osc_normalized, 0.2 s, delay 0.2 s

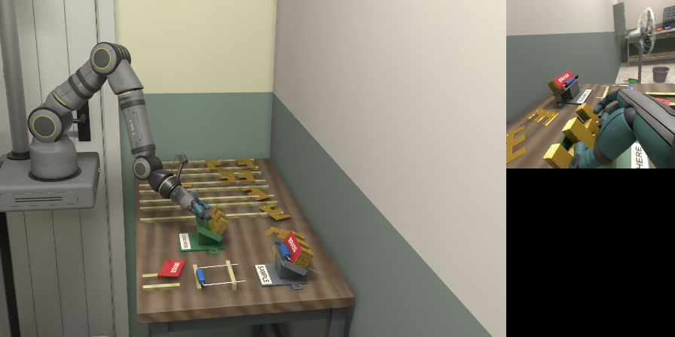R 490 -287 934, 82 0 -57, 0 -100 1, 32, tips 13 9 92, 13 71 93, 5 36 62. Base. Camera 321 -1751 1626, 17 92 -36, 98 -17 3

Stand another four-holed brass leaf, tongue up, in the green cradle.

[0.039, 0.287, 0.018, -0.171, 0.124, 0.144, 0.18, 0.000, 0.000, 0.000, 0.000, 0.000, 0.000, 0.000, 0.000, 0.000, 0.000, 0.000, 0.000]
